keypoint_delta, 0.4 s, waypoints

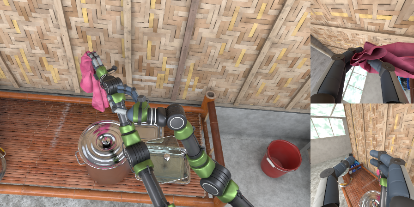R -85 800 631, -78 -4 62, 63 0 78, 35, tips 0 -27 146, 12 26 147, -12 26 146. L -252 1015 1044, -52 -31 79, -17 95 26, 0, tips 0 6 144, 12 -6 147, -12 -8 148. Camera 1783, 6 80 60, 100 -7 0

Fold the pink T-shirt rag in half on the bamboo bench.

R500500500503500503497500496t500500500i500501500m500500500 L500500500500499500500499500t500472482i500524486m500527485
